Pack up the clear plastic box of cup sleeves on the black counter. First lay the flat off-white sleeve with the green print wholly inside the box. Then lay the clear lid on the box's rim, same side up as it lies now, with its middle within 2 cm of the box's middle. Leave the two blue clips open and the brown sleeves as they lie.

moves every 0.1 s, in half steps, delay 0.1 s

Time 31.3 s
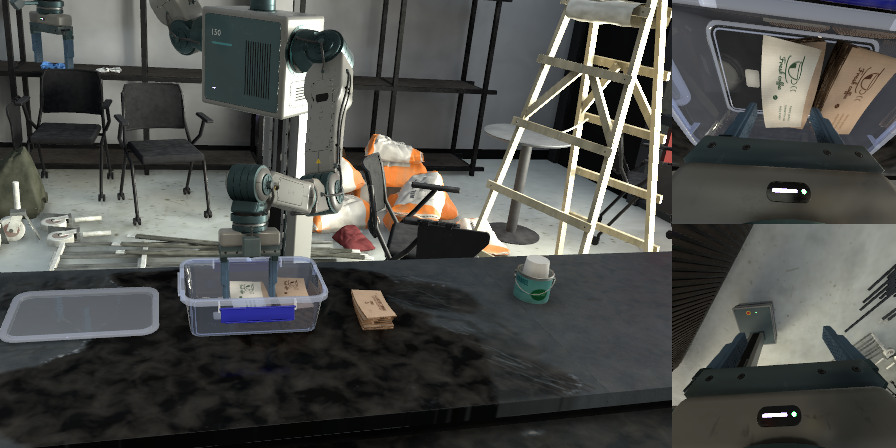C521 R323575692500600500414500552110e341471767 L472647531504598480597500523076e503623620

L418410498509456514500
L389434501513440517500
L369458504516432520500
L362474509515428522500
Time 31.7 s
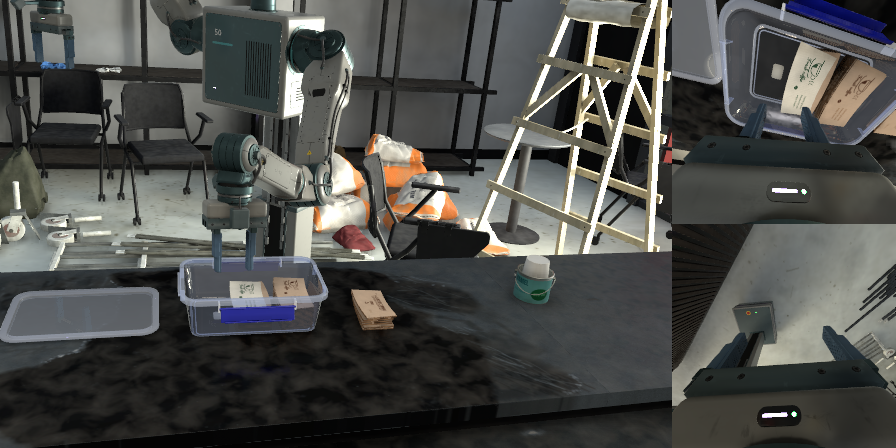C521 R323574692500600500414500552110e342471767 L459634530501599486588506546038e490615614

L364486512515428522500
L366494518513428523500
L370502523513428523500
L371510527514428525500
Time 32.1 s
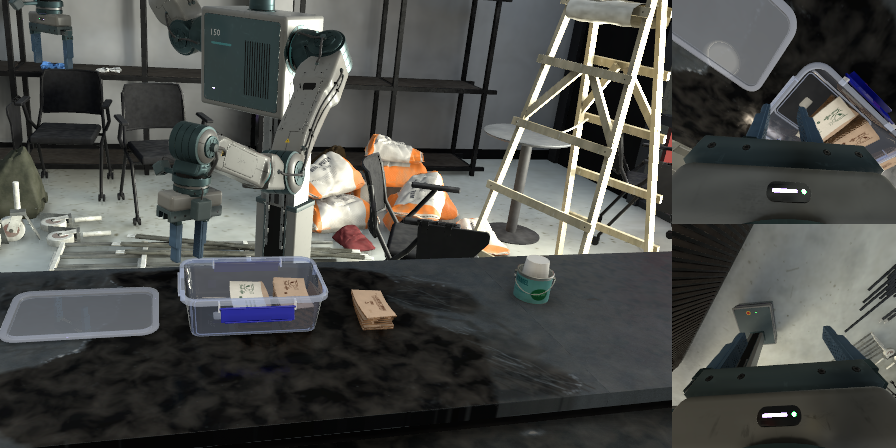C521 R322575692500600500414500552110e342471767 L437632532493600493562510577038e476609613

L373516531514428525500
L374524534514428525500
L375530538512428526500
L379534541512428526500
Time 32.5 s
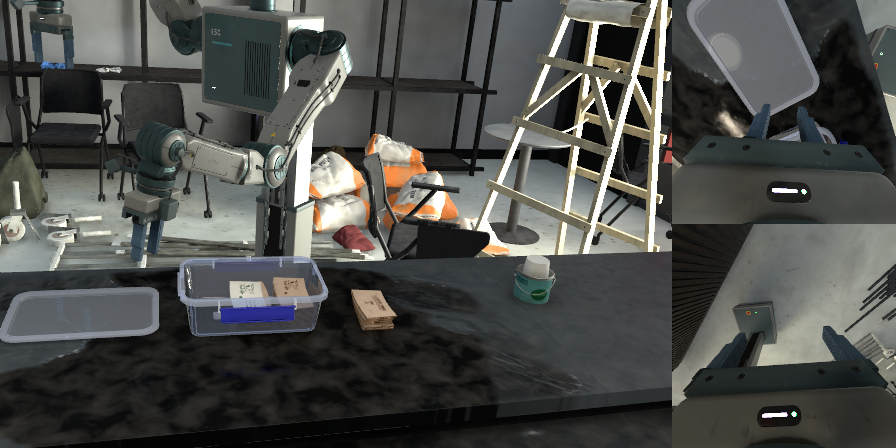C521 R322575692500600500414500552110e342471767 L416635537482598496526509596038e466608616

L384540543512432526500
L395542544511438524500
L416540538510450520500
L438532528507462514500
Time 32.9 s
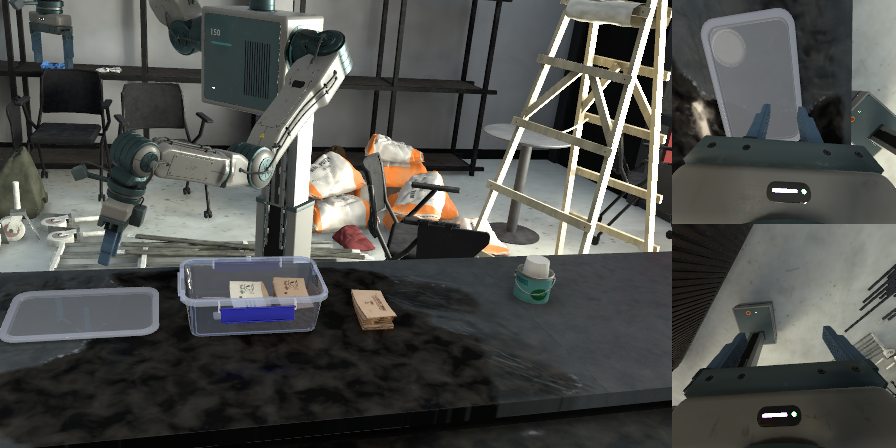C521 R322575692500600500414500552110e342471767 L397641543471595493489504599038e460612623

L464522518503476509500
L484510508502488506500
hold
hold
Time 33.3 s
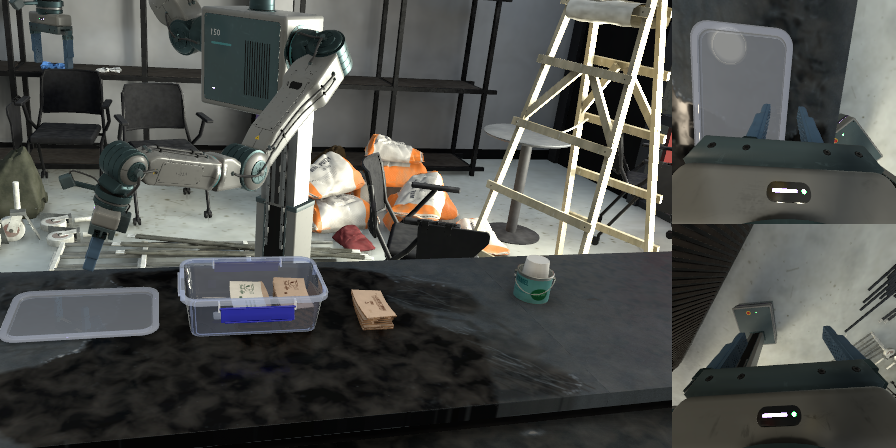C521 R322575693501600500414501552110e342471767 L391645546467594491475500597038e458613625

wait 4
L504496500
hold
hold
hold
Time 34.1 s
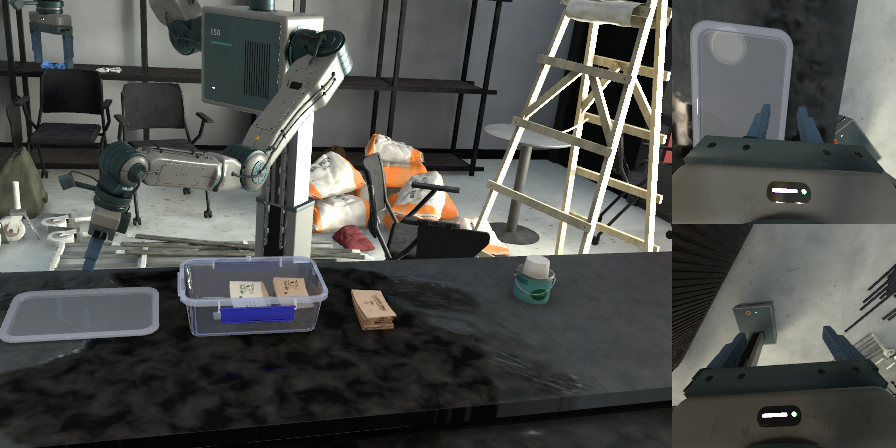C521 R322575692500600500414501552110e341471767 L391645546467594492475500597038e458613625

L503520503
L502544506
L500566506
L498574507500502500500
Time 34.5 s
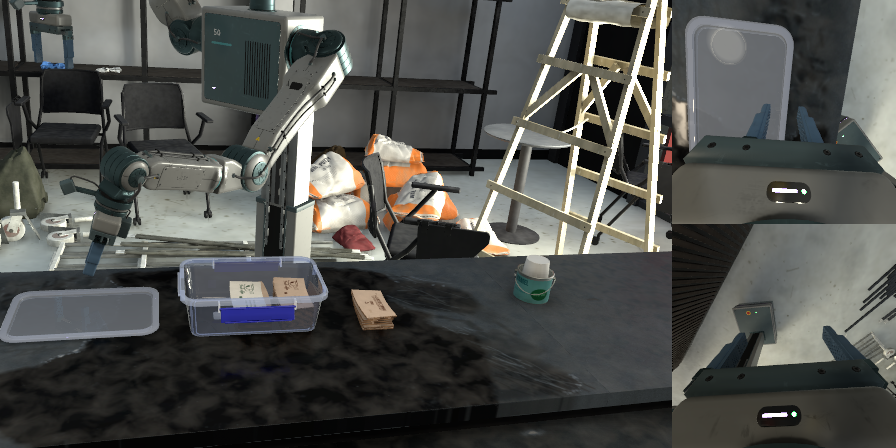C521 R322575693500600500414501552110e342471767 L391650546467594492475500597038e458615626

L500568504
L501556504
L503534501
hold
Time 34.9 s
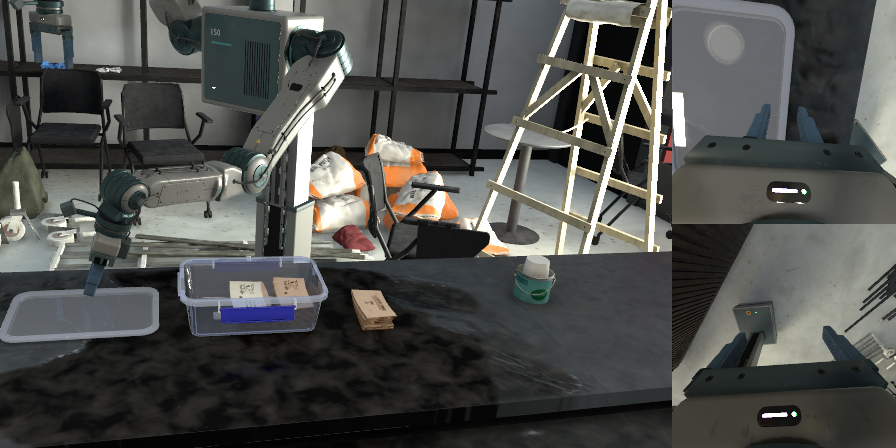C521 R322575692500600500414501552110e341471767 L390660547467594492476500597038e459616627

L503508503
hold
hold
L503504503
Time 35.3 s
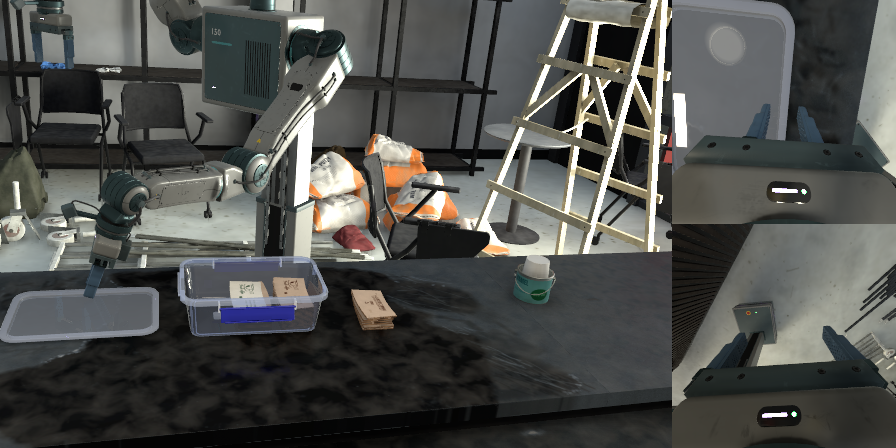C521 R322575693500600500414501552110e341471767 L390660547466594491476501597038e459616627

L503500503502500499469
hold
hold
hold
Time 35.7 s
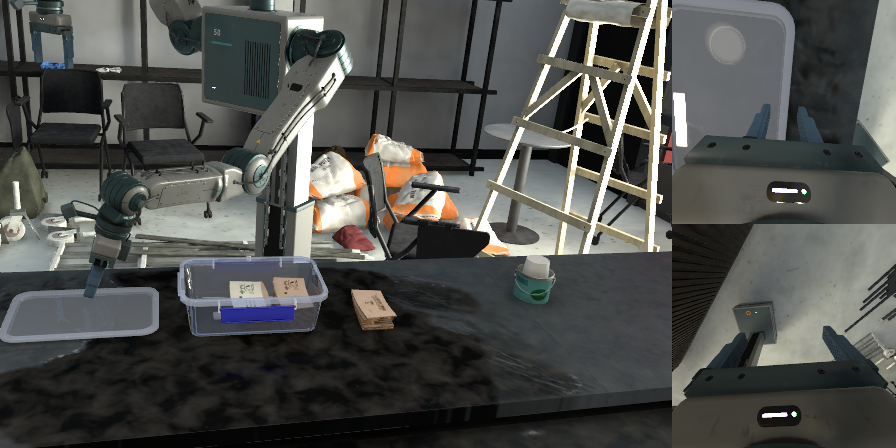C521 R322575692500600500414501552110e342471767 L390660547467594491476501597036e459616627

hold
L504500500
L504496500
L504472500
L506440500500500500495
